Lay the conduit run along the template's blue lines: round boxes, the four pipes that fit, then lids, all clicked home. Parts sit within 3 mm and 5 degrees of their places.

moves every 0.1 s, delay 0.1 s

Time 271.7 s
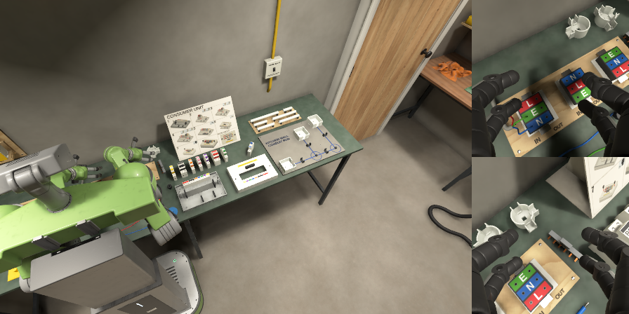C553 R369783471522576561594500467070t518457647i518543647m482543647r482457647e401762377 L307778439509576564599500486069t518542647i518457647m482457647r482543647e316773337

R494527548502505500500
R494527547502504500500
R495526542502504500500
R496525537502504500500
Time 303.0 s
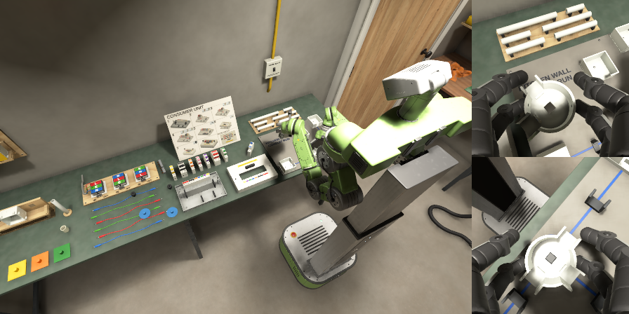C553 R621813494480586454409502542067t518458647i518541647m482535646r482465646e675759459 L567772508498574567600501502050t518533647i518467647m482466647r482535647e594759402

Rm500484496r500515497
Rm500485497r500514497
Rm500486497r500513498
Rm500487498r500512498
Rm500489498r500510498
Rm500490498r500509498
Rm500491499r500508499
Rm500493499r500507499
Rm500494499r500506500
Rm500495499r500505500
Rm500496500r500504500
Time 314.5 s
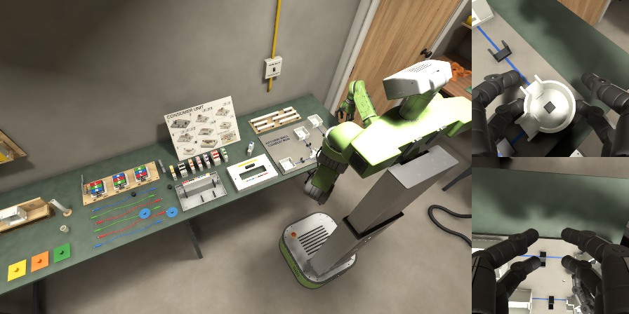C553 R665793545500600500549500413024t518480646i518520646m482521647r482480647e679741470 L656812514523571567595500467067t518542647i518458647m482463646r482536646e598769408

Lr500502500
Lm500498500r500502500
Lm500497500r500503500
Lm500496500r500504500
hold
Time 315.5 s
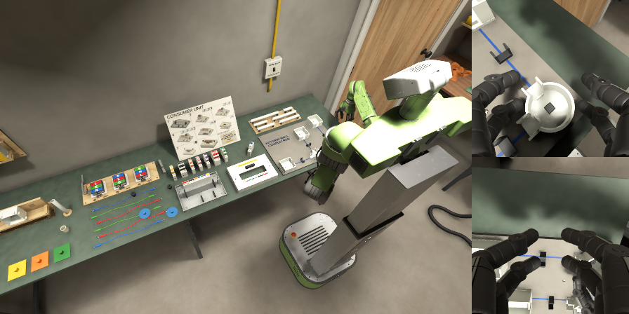C553 R665793545500600500549500413024t518480646i518520646m482521647r482480647e679741470 L656810514523571567595500467067t518542647i518459647m482459646r482541646e598768408

L499492499t500494499i500510499m500509499r500491499
Lt500498500i500502500m500502500r500498500
L500498499t500495500i500505500m500505500r500495500
Lt500495501i500503501m500503501r500496501
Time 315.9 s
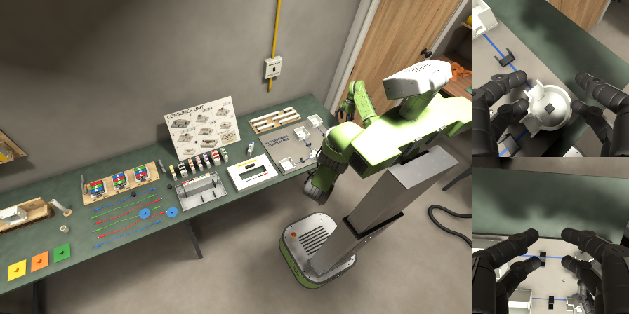C553 R665793545500600500549500413024t518480646i518520646m482521647r482480647e679741470 L656807514523571567595500467051t518534646i518467646m482467646r482533646e598767408

Lt500495499i500509499m500508499r500492499
L500501499t500487496i500521494m500520495r500480495
L500503499t500497499i500504499m500503499r500497499
L500504499t500502501i500495501m500496501r500504501
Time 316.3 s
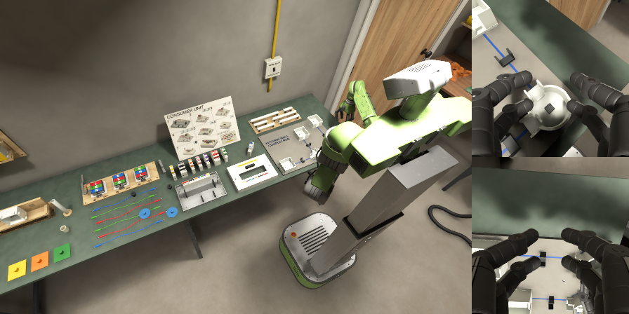C553 R665793545500600500549500413024t518480646i518520646m482521647r482480647e679741470 L656807514523571567595500467036t518527646i518475646m482475645r482525645e598767408

L500505500r500510503
L500506501
L500509501500501500500m500494502r500506502
L500511501m500493502r500507502
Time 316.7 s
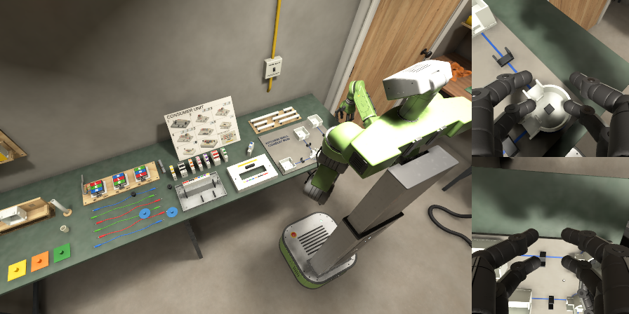C553 R664793545500600500549500413024t518480646i518520646m482521647r482480647e678741470 L656808514523571567595500467042t518529647i518471646m482475645r482524645e598768409

L500513501m500492502r500509502
L500514502r500510503
L500514502m500491502r500512503
Lm500490503r500513504
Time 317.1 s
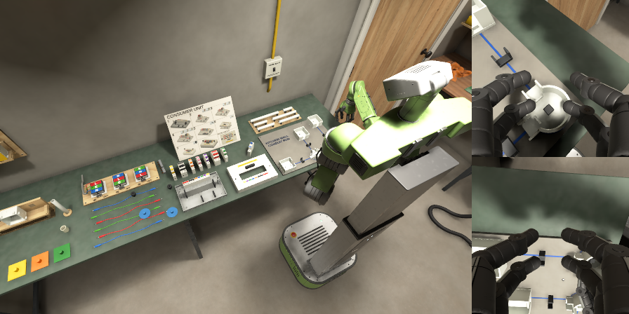C553 R664793545500600500550500413024t518480646i518520646m482521647r482480647e678741470 L657808514524570567594500466042t518529647i518471646m482475645r482523644e599768409

Lm500489503r500514504
Lm500488503r500516504
L499513502t500503500i500498500m500485503r500519504
L499511501t500504500i500496500m500482503r500523504
L499507500m500480503r500525504
L500504500m500479503r500527503
L500500499i500499500m500478503r500528503
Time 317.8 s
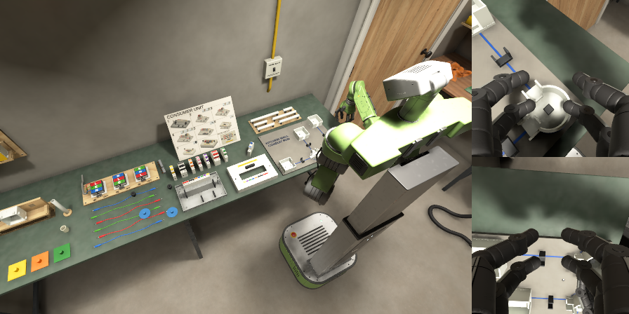C553 R664793545500600500549500413024t518480646i518520646m482521647r482480647e678741470 L657808514524571567594500466048t518532647i518468646m482474645r482524645e598768409

L498493498m500477503r500529502
L494486498m500487501r500514500
L480479498m500507499r500490499
L464481496t500497500i500503500m500496498r500503498
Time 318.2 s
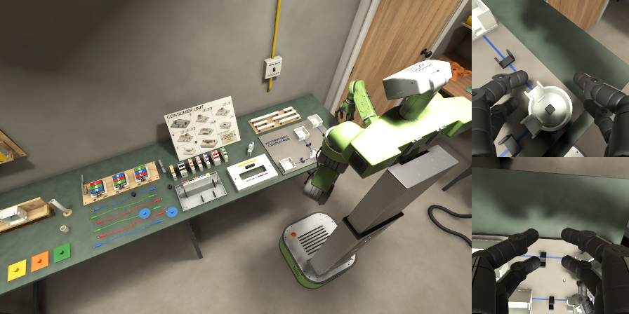C553 R665793546500600500549500413024t518480646i518520646m482521647r482480647e678741470 L656805514524571566594500466050t518533647i518467646m482453649r482551648e598767408

L454484496t500492500i500508500m500501498r500499499
L451487496t500488500i500512500m500504499r500497499
L450488496t500495500m500511499r500489500
L450489496t500495500i500505500m500512500r500488500
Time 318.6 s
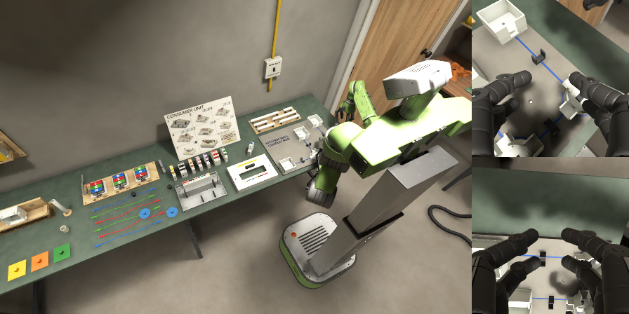C553 R664793545500600500549500413024t518480646i518520646m482521647r482480647e679741470 L638798513524571566594500466037t518526647i518473646m482455647r482547647e593765401

L454490497i500503500m500512500r500488500
L460492497t500497500m500512500r500488500
L471494497m500512500r500488500
L483496498m500507500r500488500
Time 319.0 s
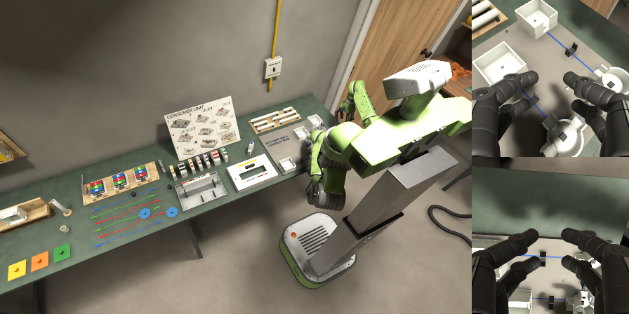C553 R664793545500600500549500413024t518480646i518520646m482521647r482480647e678741470 L618794511524571567594500466026t518521647i518479646m482470647r482533647e593764394

L492498498m500505500r500495500
Lm500504500r500495500
L500500499t500496499i500506499m500506499r500495499
Lt500501500i500500501m500502500r500497500
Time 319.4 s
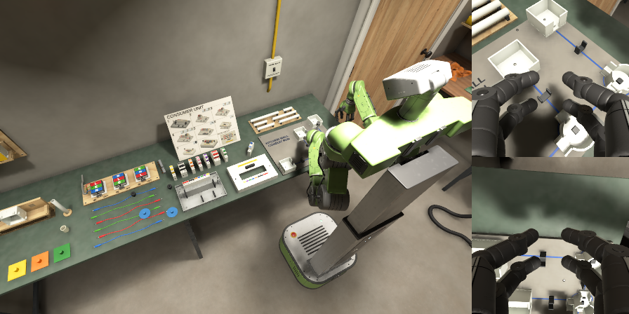C553 R664793545500600500549500413024t518480646i518520646m482521647r482480647e678741470 L613793511524571567594500466025t518520647i518480646m482478647r482523647e594764393

Lt500501500i500499500r500499500
hold
B503500499
B512501496
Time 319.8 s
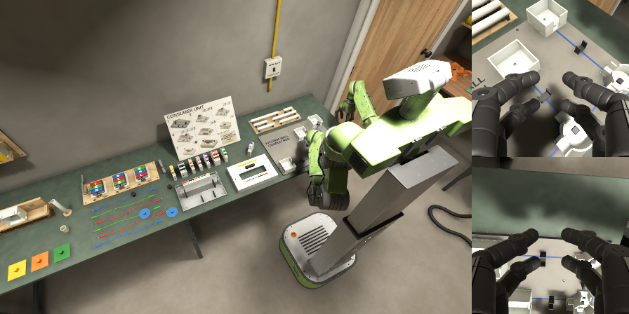C553 R664793545500600500549500413024t518480646i518520646m482521647r482480647e679741470 L613793511524571567594500466025t518521646i518480646m482480647r482520647e594764393

B524501492
B536502488
B545502485
B550502484
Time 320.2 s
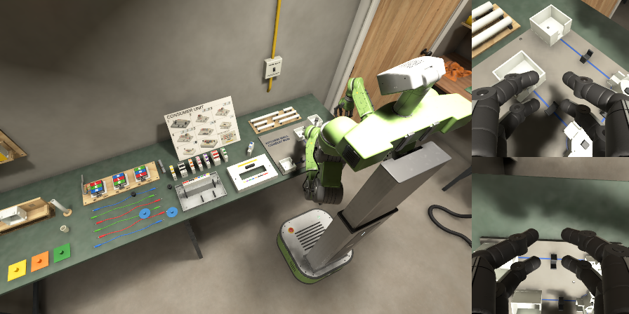C553 R663792554500600500547501412024t518480646i518520646m482521647r482480647e676741478 L611792520525570566593501464025t518521646i518480646m482480647r482520647e589764402

B551502483
B548502484
B542502486
B533501489
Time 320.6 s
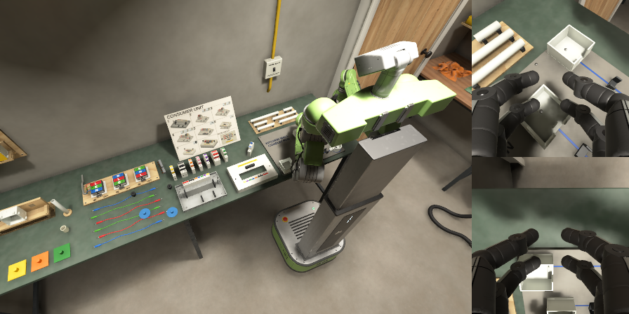C553 R660793574500600499543499410024t518480646i518520646m482521647r482480647e669741495 L606794543529571564591500459025t518521646i518480646m482480647r482520647e579764425

B521501493
B509500497
hold
hold
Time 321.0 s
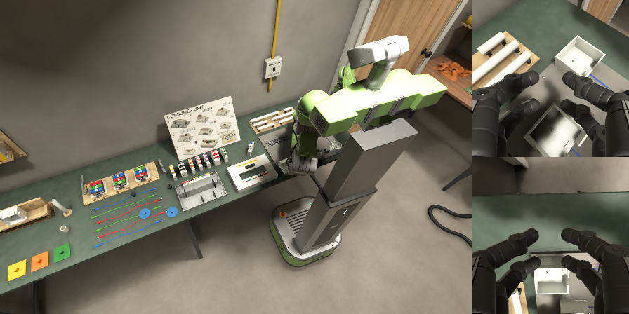C553 R659793580500600500541500409024t518480646i518520646m482521647r482480647e666740503 L605793550530571564591500458025t518521646i518480646m482480647r482520647e574763434

hold
R499501501
hold
hold
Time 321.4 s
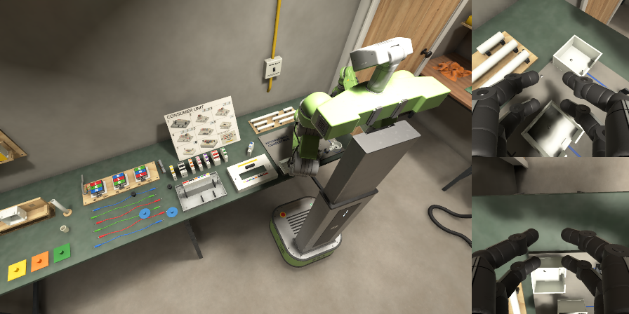C553 R660793579500600500541500409024t518480646i518520646m482521647r482480647e667741503 L606793549530571564591500458025t518521646i518480646m482480647r482520647e575764435

hold
hold
hold
L491501500497503502500
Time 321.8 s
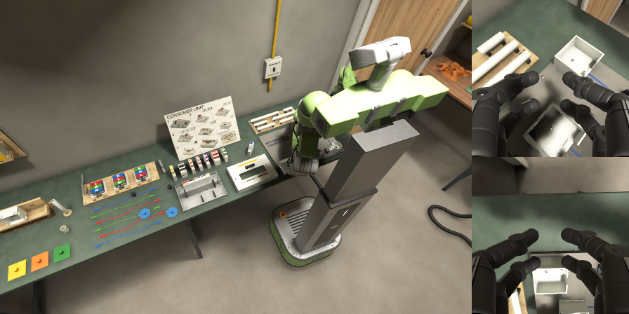C553 R659793580500600500541500409024t518480646i518520646m482521647r482480647e666741504 L605793550530571564591500458025t518521646i518480646m482480647r482520647e575764435

L480503503493507504500
L466506507489511506500
L455508509486515509500
L450508509484518511500
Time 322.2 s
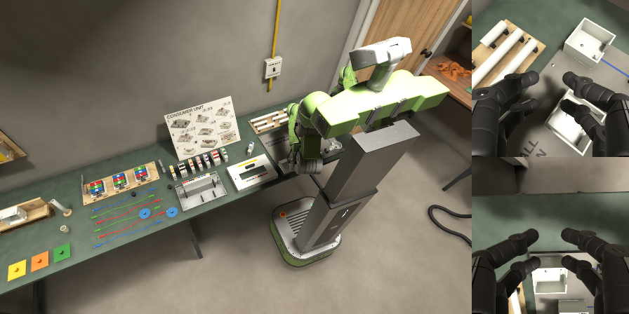C553 R660793580500600500541500409024t518480646i518520646m482521647r482480647e666741504 L595796551532580551585500447025t518521646i518480646m482480647r482520647e576763442

L450508507485518513500
L449508507486517514500
L450508507486517515500
L451509507487518516500
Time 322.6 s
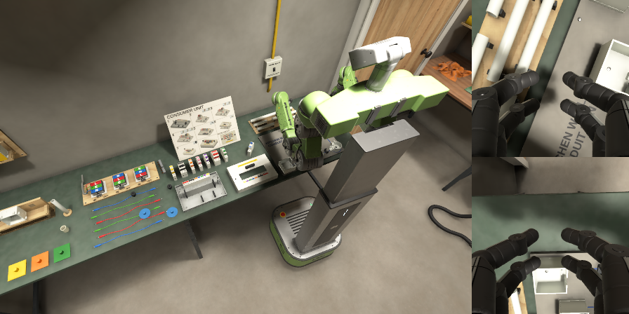C553 R659793580500600500541500409024t518480646i518520646m482521647r482480647e667741503 L573800554526593524568500426025t518521646i518479646m482480647r482520647e573757462

L452511507489517517500
R500500499 L455512506491516516500
L462512505492514514500
L474511503495509511500
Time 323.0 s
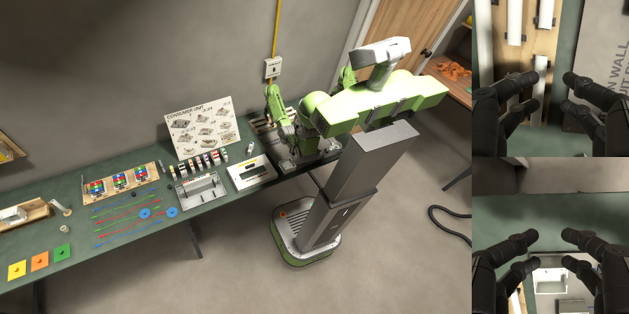C553 R659793580500600500541500409024t518480646i518520646m482521647r482480647e667741503 L552805557508600504547499412025t518521646i518479646m482480647r482520647e567753479

L487509501498505507500
L496505499
L499501499
L500500499
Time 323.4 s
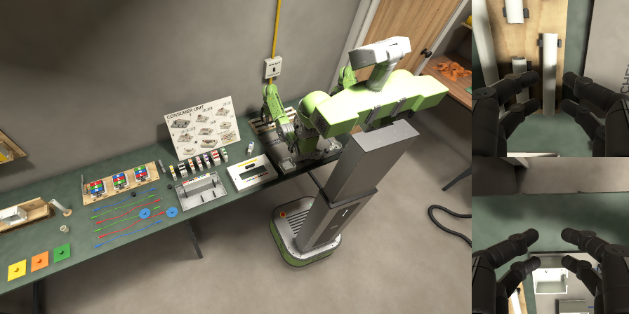C553 R659793580500600500541500409024t518480646i518520646m482521647r482480647e667741503 L546808557501600500541500409025t518521646i518479646m482480647r482520647e566753483

hold
L500501499
L500506499500500501500
L500511499
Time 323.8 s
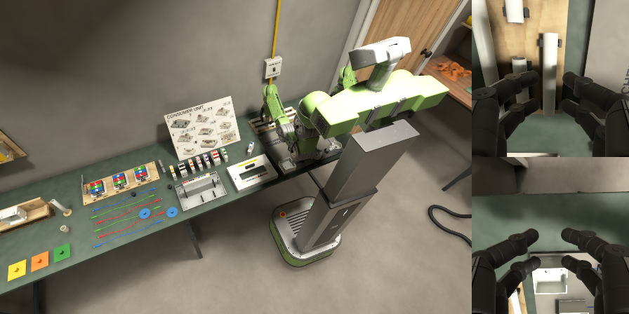C553 R659793580500600500541500409024t518480646i518520646m482521647r482480647e667741503 L546809557500600500541500409025t518521646i518479646m482480647r482520647e566753483

L501515500
Re500500500 L500517500e500510501
L500516499
L500513499t500498500i500502500m500503500r500497500
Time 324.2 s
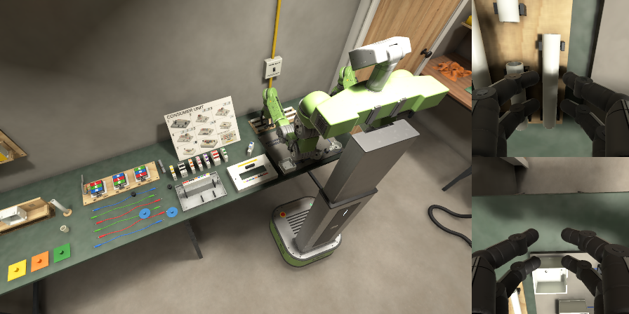C553 R660793580500600500541500409024t518480646i518520646m482521647r482480647e667741503 L546816557500600500541500409025t518521646i518479646m482480647r482520647e566756483

L500508499t500495500i500505500m500505500r500495500
L500504499
Lt500495500i500504500m500504500r500496500
Lt500498499i500503499m500503499r500496499
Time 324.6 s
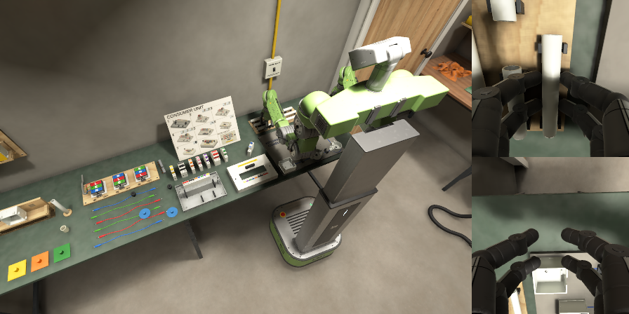C553 R660793580500600500541500409024t518480646i518520646m482521647r482480647e667741503 L546819558500600500541500409018t518517647i518483646m482484647r482517647e566758483

Lt500494497i500509496m500510496r500490496
Lt500491496i500515494m500516493r500484493
L500499499t500490496i500515494m500516493r500484493
L501491498500500500500
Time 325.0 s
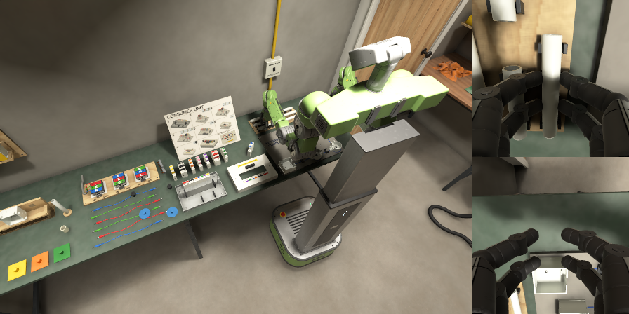C553 R659793580500600500541500409024t518480646i518520646m482521647r482480647e667741503 L546819558500600500541500409015t518516646i518485646m482485646r482516646e566758483

L503481497500502500500i500513495
L514473490500509500500
L527470481500518500500
L538475475500525500500
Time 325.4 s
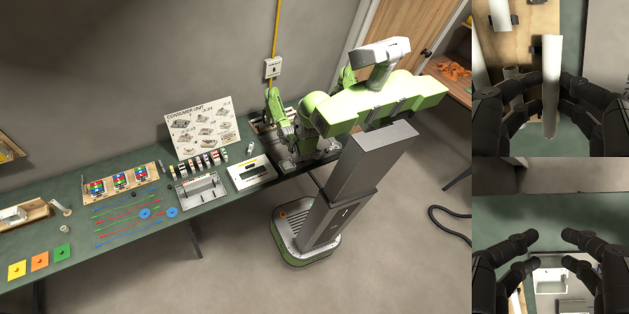C553 R659793580500600500541500409024t518480646i518520646m482521647r482480647e667741503 L550810555499600501532501405015t518516646i518485645m482485646r482515646e567756481

L543484472499529500500
L545491471499531500500
L546495470499532499500
L546497470499532499500
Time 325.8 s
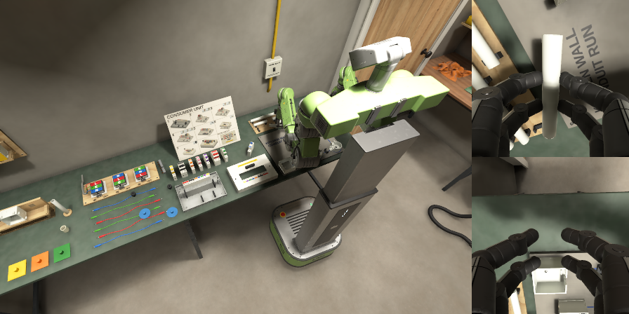C553 R660793580500600500541500409024t518480646i518520646m482521647r482480647e667741503 L569804544499600501490501401015t518516646i518485645m482485646r482515646e574757469

L546499470499532499500e509505477
L546500470499532500500e507506479
L547500470499532500500e505504481
Re500499501 L547500470499532499500e504504483
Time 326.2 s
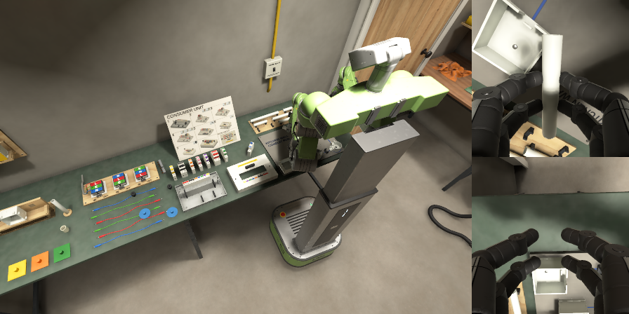C553 R660793580500600500541500409024t518480646i518520646m482521647r482480647e666741504 L588803532499600501446501416015t518516646i518485645m482485646r482515646e578759458

L545502470498531499500
L542505472499529499500
L537508475499526500500
L526510482499518500500
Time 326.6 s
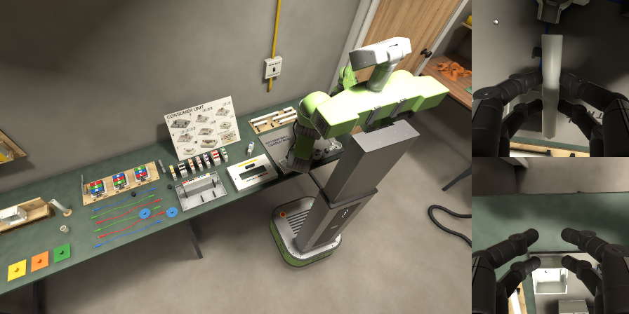C553 R660793580500600500541500409024t518480646i518520646m482521647r482480647e666741504 L607805520499600501415500447015t518516646i518485645m482485646r482515646e579761451

L514509490499510499500
L505506496
hold
hold
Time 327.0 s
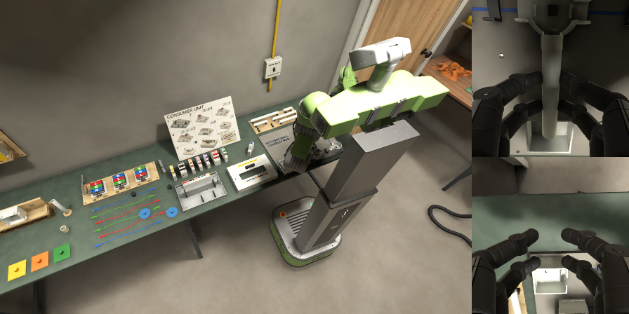C553 R660793580500600500541500409024t518480646i518520646m482521647r482480647e666741504 L613808517500600500409500459015t518516646i518485645m482485646r482515646e579763450

hold
L500506498
L500513497501501500500
L500517498
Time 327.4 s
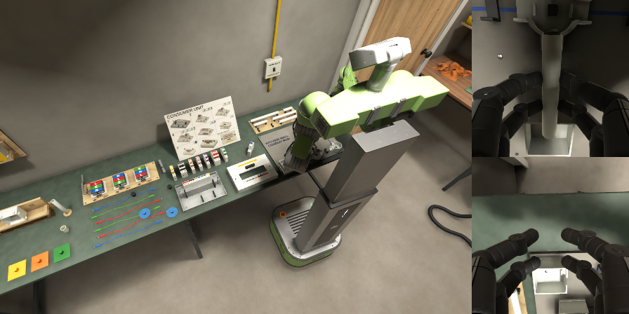C553 R660793580500600500541500409024t518480646i518520646m482521647r482480647e666741504 L613810517500600500409500459015t518516646i518485645m482485646r482515646e579763450

L500517498
L500513499
L500509499t500493497i500510496m500511496r500488495
Lt500498499i500503499m500504499r500496499
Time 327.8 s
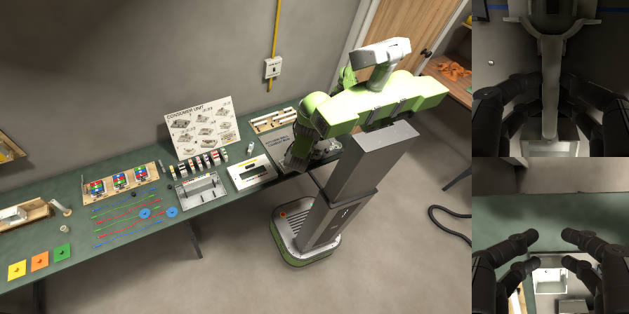C553 R660793580500600500541500409024t518480646i518520646m482521647r482480647e666741504 L613816517500600500409500459015t518516646i518485645m482485646r482515646e578766449

L499501499t500501500i500499500m500499500r500501500
Lt500501500i500499500m500499500r500501500
Lt500502500i500498500m500498500r500502500
Lt500502500i500498500m500498500r500502500
Lt500502500
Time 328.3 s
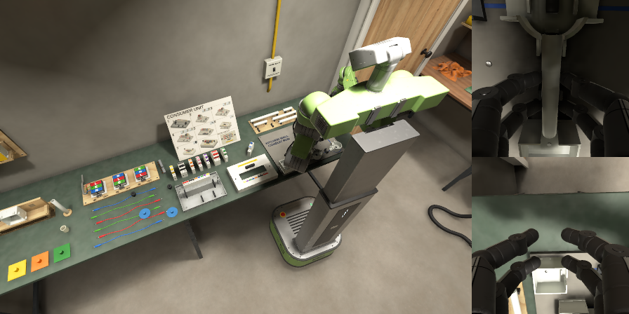C553 R660793580500600500541500409024t518480646i518520646m482521647r482480647e666741504 L613817517500600500409500459019t518518646i518483646m482483646r482518646e578767448

Lm500498500r500502500
Lt500501500i500498500m500498500r500502500
Lt500501500m500498500
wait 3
L500499499i500499500
Lt500499501i500501501m500502500r500497500
L500499499t500496501i500503501m500504500r500495500
L500499499
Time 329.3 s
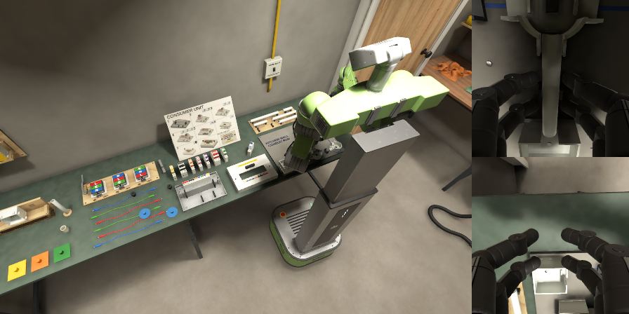C553 R660793580500600500541500409024t518480646i518520646m482521647r482480647e666741504 L613817517500600500409500459025t518520646i518480646m482480646r482520647e578767448

Lt500495500i500505500m500504500r500495500
Lt500498499i500503499r500497499
Lt500494497i500508497m500508497r500492497
Lt500490495i500514494m500514494r500486494
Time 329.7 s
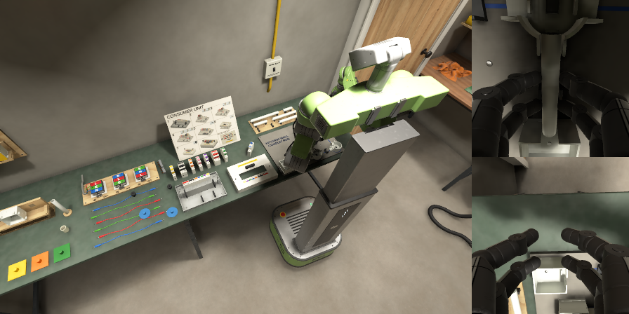C553 R660793580500600500541500409024t518480646i518520646m482521647r482480647e666741504 L613817517500600500409500459018t518516647i518483647m482483647r482516647e578766448

Lt500489495i500516493m500516493r500484493
Lt500490496
Li500515494
hold
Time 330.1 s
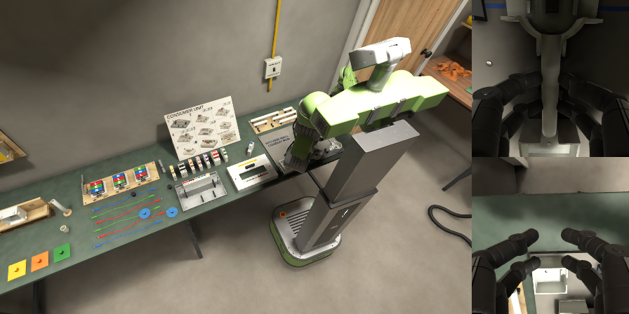C553 R660793580500600500541500409024t518480646i518520646m482521647r482480647e666741504 L613817517500600500409500459014t518515646i518484646m482485646r482515646e578766448

L501498499502500501500
L501497499504500502500
L500497499
L500499501
